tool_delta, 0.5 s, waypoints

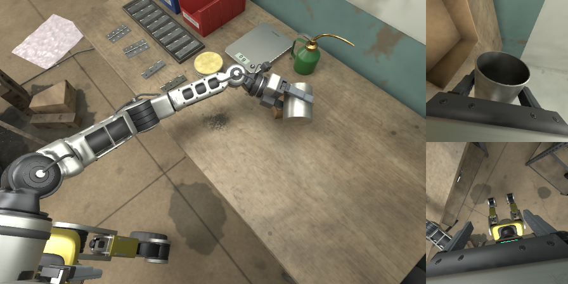R -196 363 -73, 0 100 0, -9 0 -100, 110. L 203 643 413, 90 28 -34, 21 -95 -21, 79. Camera 1606, -7 90 43, 100 8 0

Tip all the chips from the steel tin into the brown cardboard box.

R500500500 L513497501500500459490
